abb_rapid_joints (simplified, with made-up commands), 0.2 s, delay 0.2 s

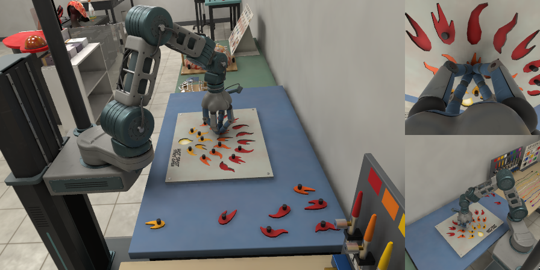R joints 34 -81 21 112 0 47 155, 444 173 33, 0 0 -100, -31 -95 0, 6, tips 0 -11 157, 14 0 157, 0 13 158, -11 0 158. Torso joints 581. Base. Camera 459 -831 642, -7 84 -53, 100 2 -9
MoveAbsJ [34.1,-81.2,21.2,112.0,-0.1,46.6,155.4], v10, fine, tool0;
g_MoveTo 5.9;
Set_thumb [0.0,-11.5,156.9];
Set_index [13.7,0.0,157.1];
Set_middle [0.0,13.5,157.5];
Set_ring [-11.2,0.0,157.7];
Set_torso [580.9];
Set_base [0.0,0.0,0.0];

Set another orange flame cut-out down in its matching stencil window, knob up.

MoveAbsJ [33.5,-80.7,21.7,111.3,-0.2,47.0,155.5], v20, fine, tool0;
g_MoveTo 0.0;
Set_thumb [0.0,-4.4,153.9];
Set_index [0.9,1.0,150.2];
Set_middle [-1.0,-2.5,148.6];
Set_ring [3.6,1.0,148.8];
Set_base [-0.1,0.0,0.0];
